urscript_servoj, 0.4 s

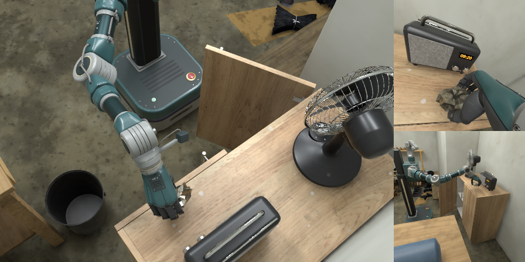R joints 80 47 -46 52 -121 69 -157, 736 -430 873, 16 20 -97, 92 -38 7, 56, tips 16 6 124, 21 78 125, 4 78 125, -13 75 122, -28 74 109. Torso joints 469. Camera 1000 -625 1973, -32 30 -90, 61 79 5
servoj([1.3910, 0.8146, -0.8069, 0.9025, -2.1179, 1.2054, -2.7419])
rq_move(106)
set_thumb([0.016, 0.006, 0.124])
set_index([0.021, 0.078, 0.125])
set_middle([0.004, 0.078, 0.125])
set_ring([-0.013, 0.075, 0.122])
set_little([-0.028, 0.074, 0.109])
set_torso([0.469])

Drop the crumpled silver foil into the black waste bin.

servoj([1.2584, 1.0828, -0.7781, 1.2602, -2.0778, 1.2902, -2.5574])
rq_move(145)
set_thumb([0.015, 0.014, 0.124])
set_index([0.021, 0.073, 0.125])
set_middle([0.004, 0.075, 0.125])
set_ring([-0.012, 0.074, 0.122])
set_torso([0.468])
